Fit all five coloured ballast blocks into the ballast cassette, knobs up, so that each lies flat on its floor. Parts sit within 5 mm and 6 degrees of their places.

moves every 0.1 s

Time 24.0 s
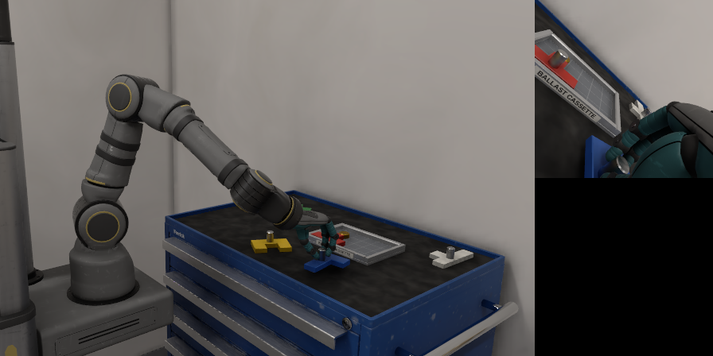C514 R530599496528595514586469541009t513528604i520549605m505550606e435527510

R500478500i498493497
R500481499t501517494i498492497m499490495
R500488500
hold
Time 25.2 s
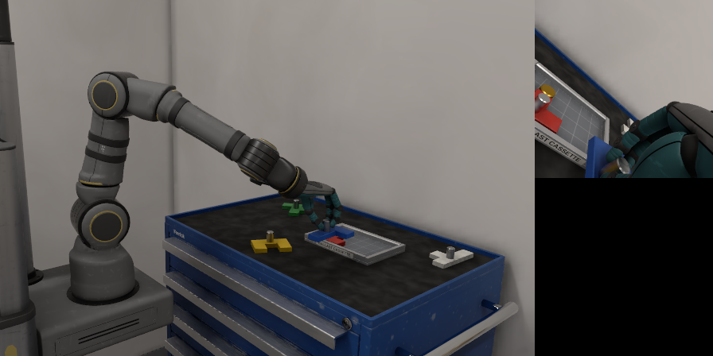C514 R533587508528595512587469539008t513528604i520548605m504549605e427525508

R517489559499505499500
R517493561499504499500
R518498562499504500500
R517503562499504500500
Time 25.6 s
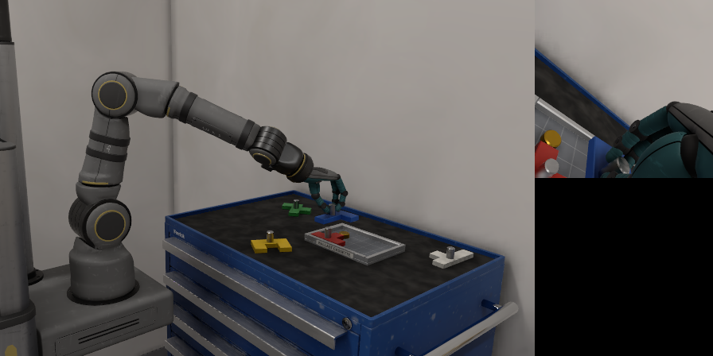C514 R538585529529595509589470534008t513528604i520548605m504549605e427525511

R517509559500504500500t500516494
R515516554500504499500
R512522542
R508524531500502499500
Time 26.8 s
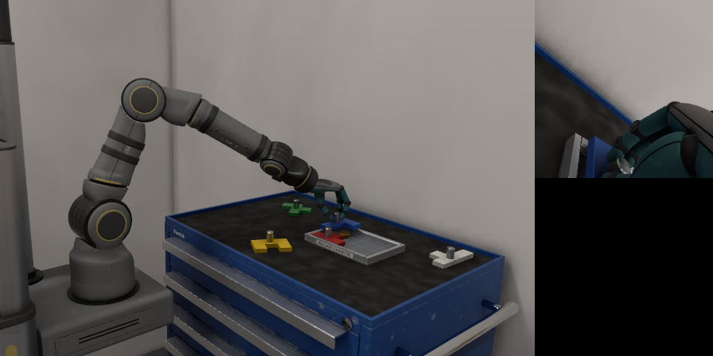C514 R543597550530595508590470530008t513528604i520548605m504549605e437529522

R499501499501498500500e501500498
R499503499t499516494e501500498
R499504500e502501500
R500506500e503501498
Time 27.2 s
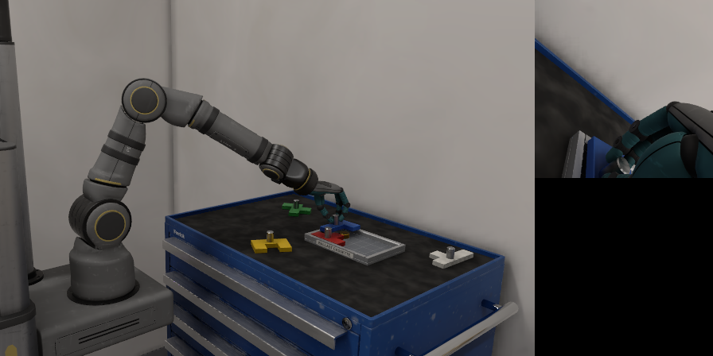C514 R543599550529595509590469531008t512528604i520548605m504550605e437529521

R500506500e504501497
R500507499e505501496
R500506499e504500496
R500504499e503500497
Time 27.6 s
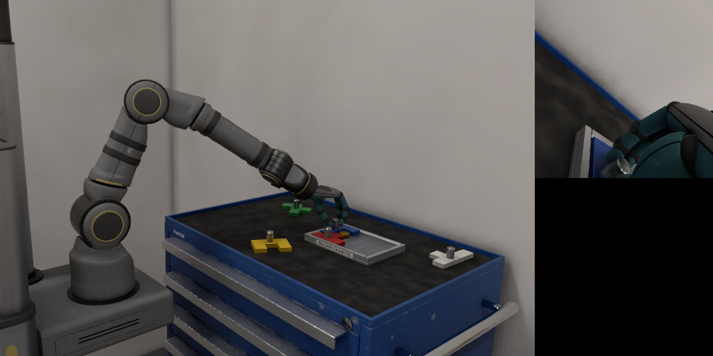C514 R543601550529595509590469531008t512528604i520548605m504550605e438529520

Re502500498
R500500500
hold
hold
Rt500512496i499495498m501492497
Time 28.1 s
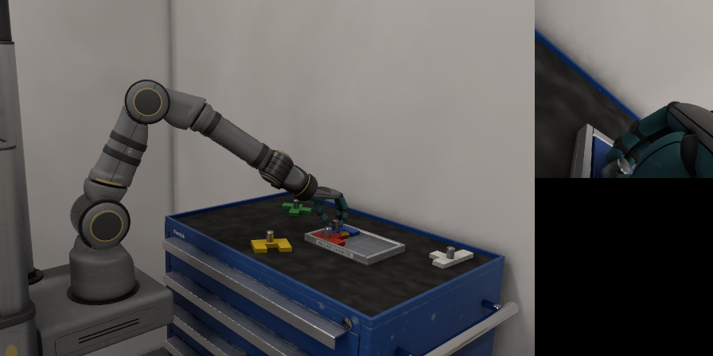C514 R543602550529595509590469531008t512528604i520548605m505550606e439529520

Rt500504499i500498500m500497499
Rt500499500i500501500m500501500
Rt500499500i500501500
Rt500498500i500502500m500502500
Rt500498500i500502500m500502500
Rt500496500i500504500m499504500
hold
Rt500499500i500504500m500503499
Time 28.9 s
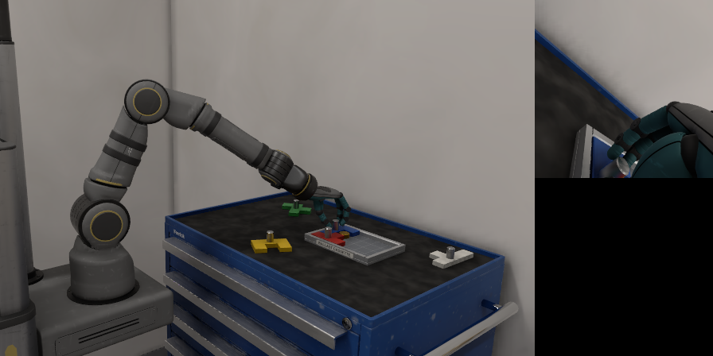C514 R543602550529595509590469531018t512523604i520553605m504555606e439529520

R500499501500500501500t500499500i500502500
R499493504500501501500
R497487509500503501500t500497500i500503500m500503500
R494484516500507500500t500496500i500504500m501504500
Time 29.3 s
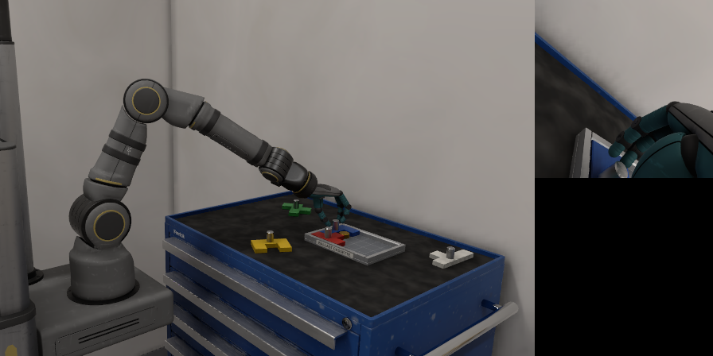C514 R542600551529595509591470530021t512522604i520555605m504557605e437529522

R491485523500510500500i500504500m501503500
R488487530500513499500e472510549
R484488539500516499500e464523566
R481488547500519498500e457540580
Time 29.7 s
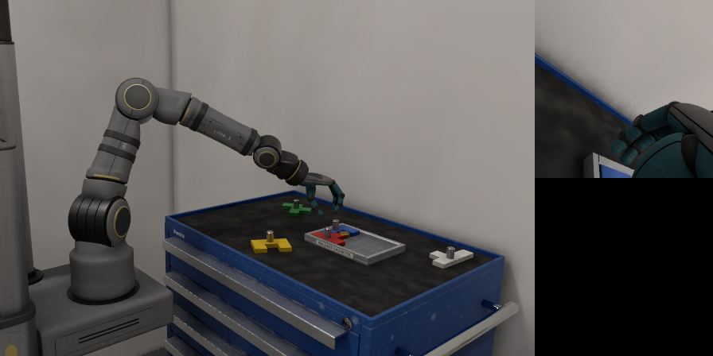C514 R538596560529596505594470518027t512519604i520559605m505559605e428532537

R478489555500522498500
R476492560501523497500
R476498561501524498500
R477502559500523498500
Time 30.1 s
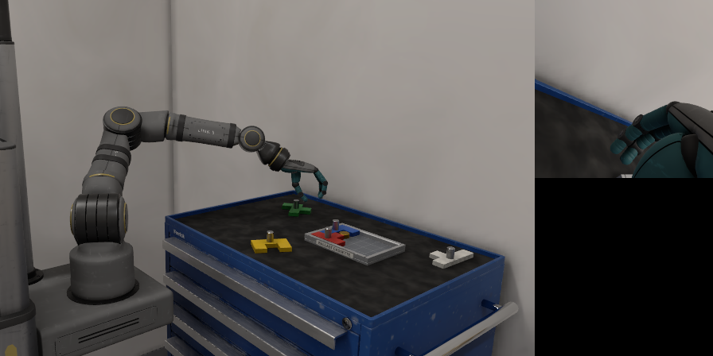C514 R530593578532595497594468493028t512519604i520559605m505559605e413553563

R480506551500521499500
R483509542500518499500
R488510530500513499500
R492510520500509499500
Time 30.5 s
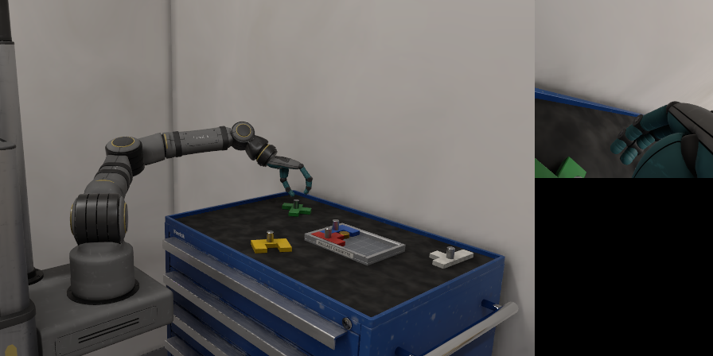C514 R523595594532594490590467472028t512519604i520559605m505560605e413570571

R496507510
hold
hold
hold
hold
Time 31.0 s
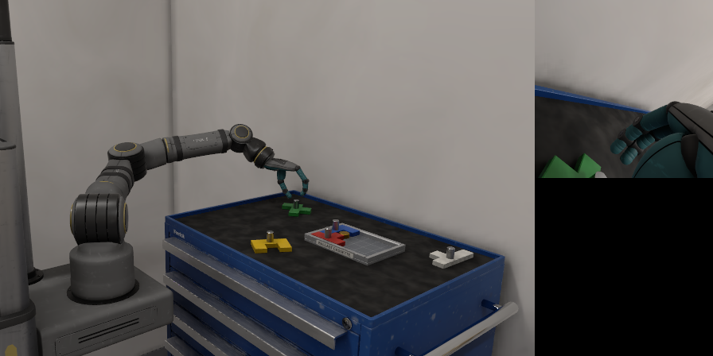C514 R522597597532594489589466469028t512519604i520559605m505560605e413573572

hold
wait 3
R501505498
R501510498
R501515498
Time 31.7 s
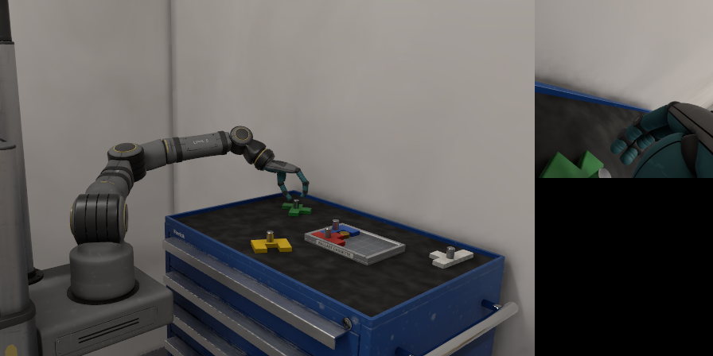C514 R522599596532594489589466469028t512519604i520559605m505560605e413573572

R501515499t500503500i500498500m500497500
R501513499t500505500i500495500m500495500
R501509499
R501505499t500504500i500495500m500495500
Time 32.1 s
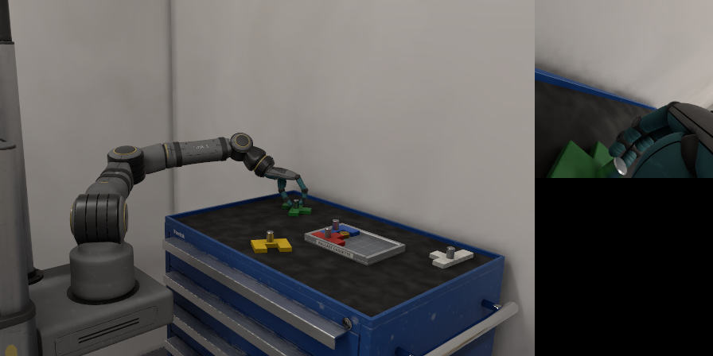C514 R522603596532594489589466469019t512523604i520555605m505555605e413575572

Rt500503500i500495500m500495500
Rt500503500i500495500m500495500
Rt500503500i500495500m500495500
Rt500504500i500496500m500496500
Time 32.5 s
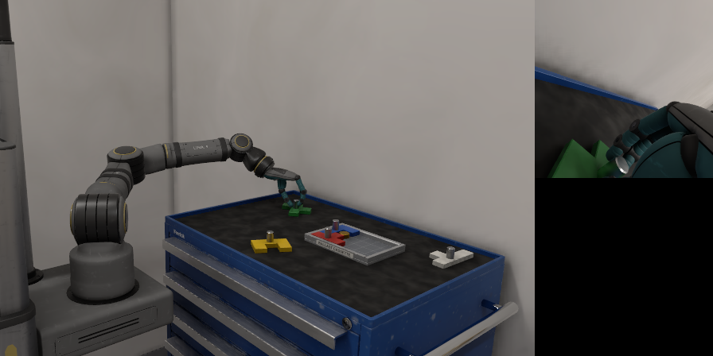C514 R522603596532594489589466469013t512525605i520550606m505550606e413575572

Rt501504499i500498499m500498499
Rt501511497i499496498m500496497
Rt502517494i498493497m500493496
R501498499t502517494
R501495499t502517494i498492497m499491496
R501487499
R501479499t502515495
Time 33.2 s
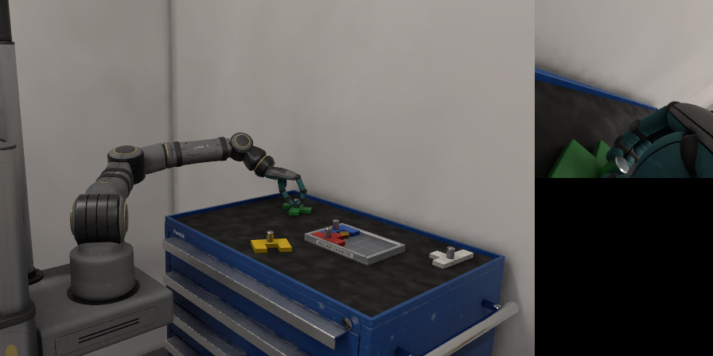C514 R522602596532594489589466469009t513527604i519549605m505549605e413575572

R501470499i499492497
R500464500e506488497
R500465500
R500470499
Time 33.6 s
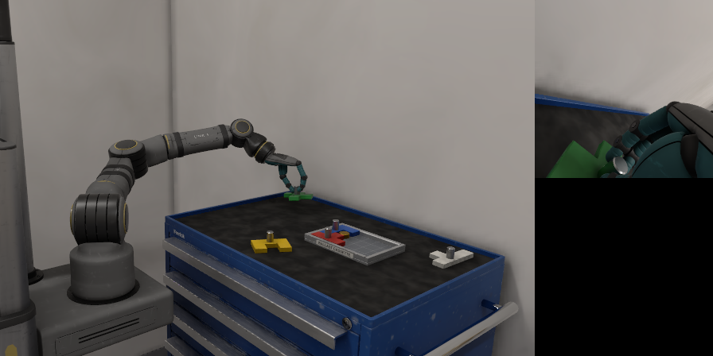C514 R522592596532594489589466469009t513527604i520548605m505548604e415571571

R500482499t501516494m500493497
R500490499
hold
hold
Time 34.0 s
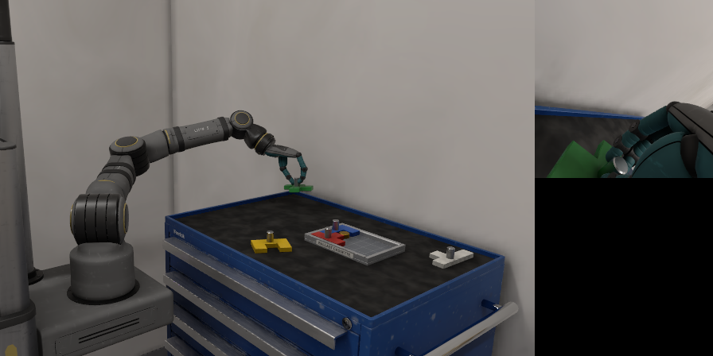C514 R522587596532594489589466469008t513527604i520548605m505548605e415569571

hold
B500498500
B499491500
B498481500
